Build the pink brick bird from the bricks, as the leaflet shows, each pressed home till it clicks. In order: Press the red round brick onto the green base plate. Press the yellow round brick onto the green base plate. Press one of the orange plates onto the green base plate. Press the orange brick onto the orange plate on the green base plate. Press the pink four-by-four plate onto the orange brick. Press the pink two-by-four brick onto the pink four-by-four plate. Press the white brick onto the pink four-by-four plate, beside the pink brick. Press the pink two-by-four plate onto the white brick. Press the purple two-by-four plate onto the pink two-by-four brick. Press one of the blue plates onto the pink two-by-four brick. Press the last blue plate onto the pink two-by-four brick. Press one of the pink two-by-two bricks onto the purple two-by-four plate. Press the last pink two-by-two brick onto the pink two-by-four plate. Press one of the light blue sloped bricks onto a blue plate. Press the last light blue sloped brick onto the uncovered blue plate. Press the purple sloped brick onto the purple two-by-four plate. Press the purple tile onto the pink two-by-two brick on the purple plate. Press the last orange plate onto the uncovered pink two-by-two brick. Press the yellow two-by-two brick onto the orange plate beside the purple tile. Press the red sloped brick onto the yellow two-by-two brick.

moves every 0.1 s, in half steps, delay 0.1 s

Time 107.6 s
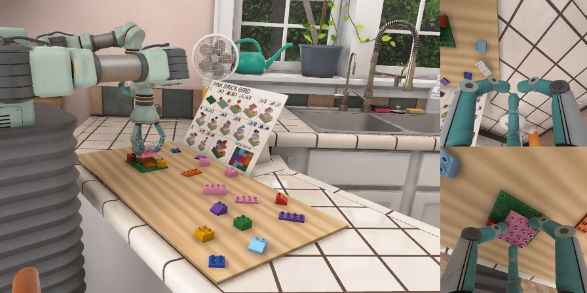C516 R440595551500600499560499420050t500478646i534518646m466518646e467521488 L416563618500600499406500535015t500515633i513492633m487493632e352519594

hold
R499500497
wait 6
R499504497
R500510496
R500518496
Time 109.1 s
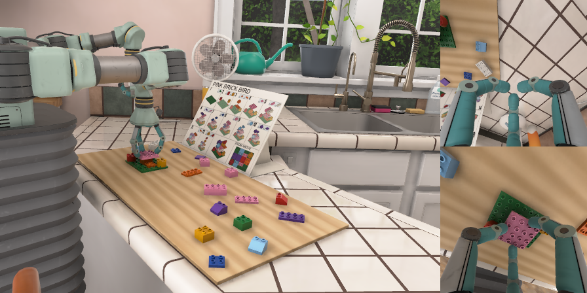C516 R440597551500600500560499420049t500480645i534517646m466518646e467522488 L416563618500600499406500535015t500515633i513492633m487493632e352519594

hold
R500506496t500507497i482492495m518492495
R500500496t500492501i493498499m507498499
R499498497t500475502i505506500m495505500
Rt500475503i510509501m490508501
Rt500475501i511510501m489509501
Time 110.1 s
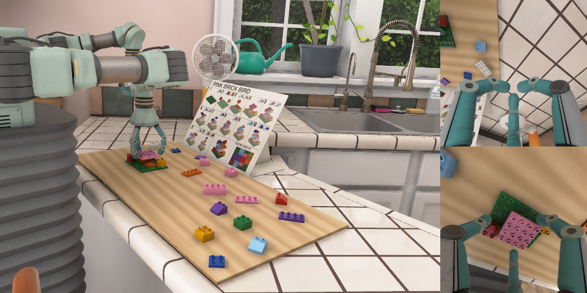C516 R440597551500600499560499420088t500449647i545526647m455526647e467522488 L416563618500600499406500535015t500515633i513492633m487493632e352519594

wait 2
R499496497
R499494497
R500490496
R504480493
R511468486500504500500
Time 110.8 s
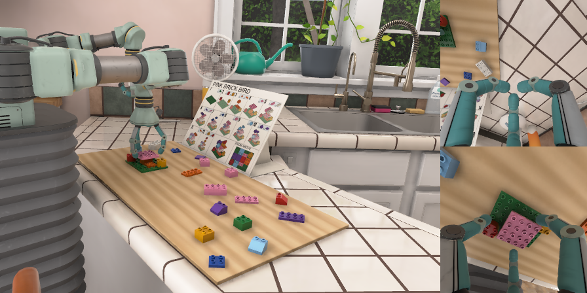C516 R440596551500600499560499420086t500449647i544526647m456525647e467521488 L416563618500600499406500535015t500515633i513492633m487493632e352519594

R539462463500512500500
R572464436500522500500
R602472410500530500500
R617482396500534500500
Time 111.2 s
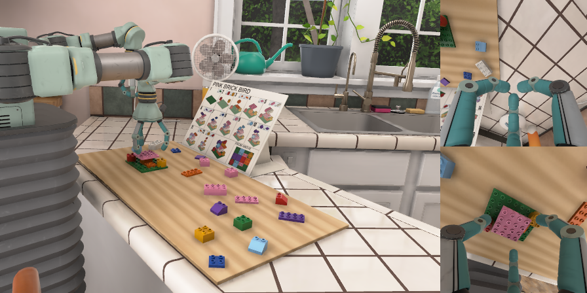C516 R447591545500600499554499416086t500449647i544526647m456525647e474517479 L416563618500600499406500535015t500515633i513492633m487493632e352519594

R623490390500534500500
R625496391500536500500
R625500391500536500500
R625506391500536500500
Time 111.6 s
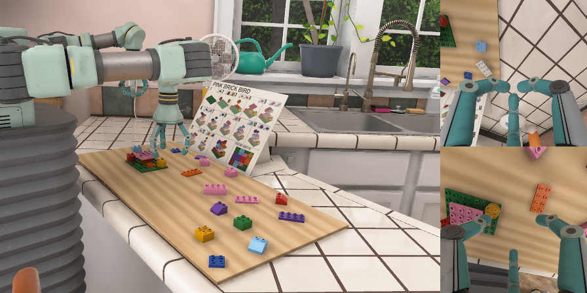C516 R467590528500600500537500407086t500449647i544526647m456525647e485516459 L417563618500600499406500535015t500515633i513492633m487493632e351519594

R623510390500536500500
R622514392500536500500
R616520397500534500500
R605526407500530500500
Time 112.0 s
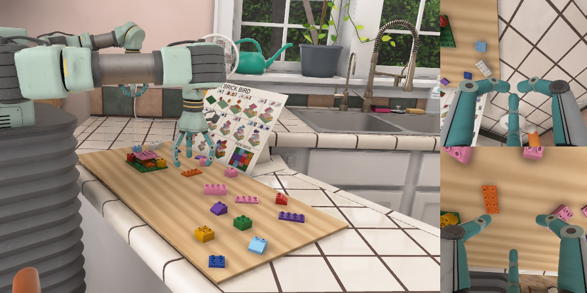C516 R487592511500600500517500401086t500449647i544526647m456525647e491517440 L417563618500600499406500535015t500515633i513492633m487493632e351519594

R579528428500522500500
R551528451500514500500
R524518475499508497500
hold
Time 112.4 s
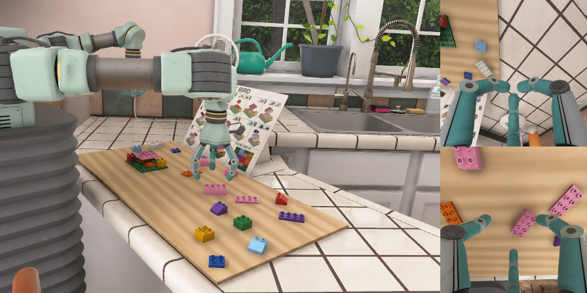C516 R500596500499600500505500400086t500449647i544526647m456525647e492520431 L417563617500600500406500535015t500515633i513492633m487493632e351519594

hold
R498498499500500500500
hold
hold
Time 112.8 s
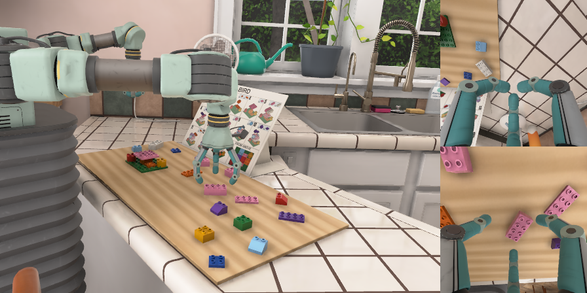C516 R500597499500600500504500400086t500449647i544526647m456525647e492520431 L417563618500600499406500535015t500515633i513492633m487493632e352519594

hold
hold
hold
R497498501
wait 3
